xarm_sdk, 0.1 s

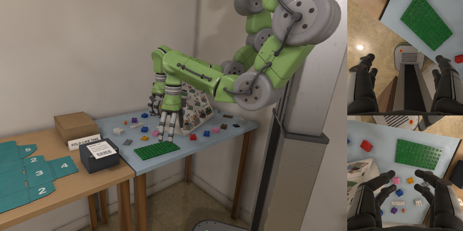R 408 -80 158, 0 0 -100, 42 91 0, 41, tips 18 -29 146, 18 29 146, -18 29 146, -18 -29 146. L 309 70 144, 0 0 -100, 0 -100 0, 126, tips 18 74 147, 18 -74 147, -18 -74 147, -18 74 147. Base. Camera 97 764 467, 27 -90 -34, -95 -30 3
right.set_servo_cartesian([408.2, -80.3, 158.2, 179.8, 0.0, 155.1])
right.set_gripper_position(278)
right.move_thumb(18.4, -28.6, 146.4)
right.move_index(18.4, 28.6, 146.1)
right.move_middle(-18.4, 28.6, 146.1)
right.move_ring(-18.4, -28.6, 146.1)
left.set_servo_cartesian([309.0, 69.6, 144.2, -179.9, 0.1, 0.0])
left.set_gripper_position(850)
left.move_thumb(18.4, 74.0, 146.6)
left.move_index(18.4, -74.1, 146.5)
left.move_middle(-18.4, -74.1, 146.5)
left.move_ring(-18.4, 74.1, 146.5)
base.move(0.0, 0.0, 0.0)

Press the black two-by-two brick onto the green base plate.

right.set_servo_cartesian([408.2, -79.6, 158.3, 179.9, 0.0, 155.1])
right.set_gripper_position(277)
right.move_thumb(18.4, -28.4, 146.6)
right.move_index(18.4, 29.0, 146.2)
right.move_middle(-18.4, 29.0, 146.2)
right.move_ring(-18.4, -29.0, 146.2)
left.set_servo_cartesian([309.0, 70.3, 144.1, -180.0, 0.0, 0.0])
base.move(16.3, -28.1, 3.0)
